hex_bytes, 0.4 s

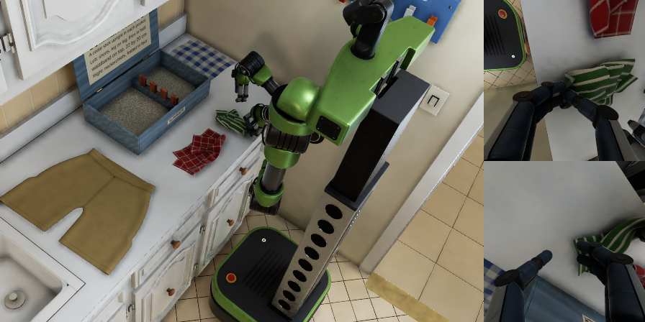R 214 1460 1563, 0 100 -1, 23 -1 -97, 36, tips 0 -27 145, 12 26 147, -12 26 147. L 266 1503 1411, -22 95 20, -70 -30 64, 0, tips 0 5 143, 12 -6 145, -12 -5 145. Base. Camera 1539, 12 77 63, 99 -15 0

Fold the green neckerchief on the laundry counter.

7FE8108087FF7FA989BA980080E8018008008008008008008B18766D78E677074DFFF800800800800800800800800800800800800
